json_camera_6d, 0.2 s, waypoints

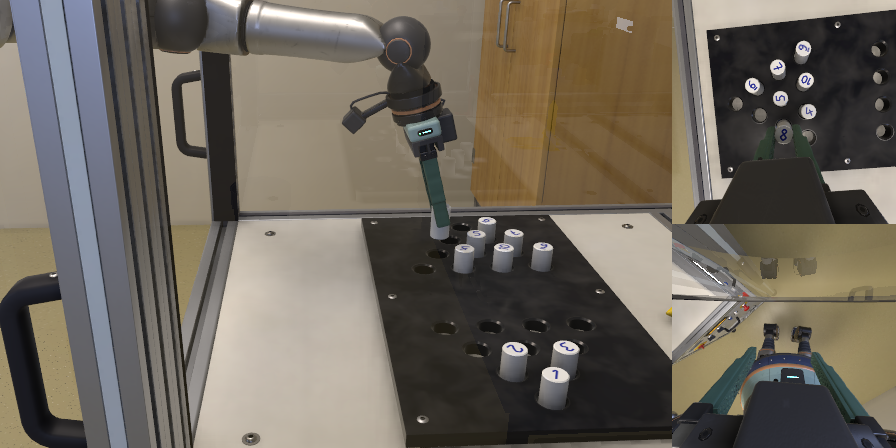R -366 -122 402, 0 92 40, -67 29 -68, 80. L 139 -15 950, 25 88 40, 5 40 -92, 24. Camera 438, 0 -92 -39
{"right": {"position": [-0.366, -0.122, 0.402], "rotation": [0.740, 0.265, -0.618, -0.673, 0.293, -0.679], "gripper": 0.080}, "left": {"position": [0.139, -0.015, 0.950], "rotation": [0.966, -0.252, -0.057, 0.050, 0.397, -0.916], "gripper": 0.024}}

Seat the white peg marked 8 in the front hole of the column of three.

{"right": {"position": [-0.367, -0.122, 0.402], "rotation": [0.740, 0.265, -0.618, -0.673, 0.294, -0.679], "gripper": 0.080}, "left": {"position": [0.138, -0.028, 0.945], "rotation": [0.966, -0.251, -0.056, 0.050, 0.397, -0.916], "gripper": 0.000}}
